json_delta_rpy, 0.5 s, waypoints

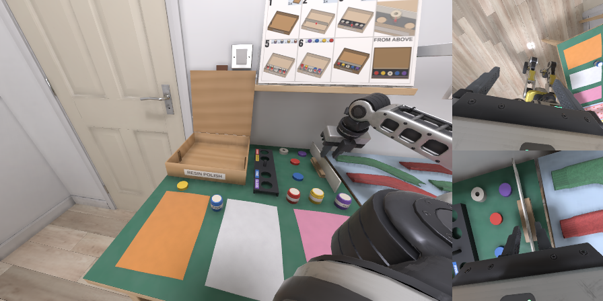R 205 -656 82, 25 -33 -91, -79 -61 0, 30. L 329 233 378, 0 0 -100, 0 -100 0, 110. Base. Head -42 30. Camera 107 -61 369, 64 -58 -50, -67 -74 0

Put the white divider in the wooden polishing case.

{"right": {"position": {"x": 11.0, "y": -14.9, "z": -38.3}, "rotation": {"roll": -0.2, "pitch": 0.0, "yaw": 0.0}}, "left": {"position": {"x": 0.0, "y": 0.1, "z": 0.1}}, "base": {"forward": -0.1, "left": 0.0, "turn_left": 0.0}}
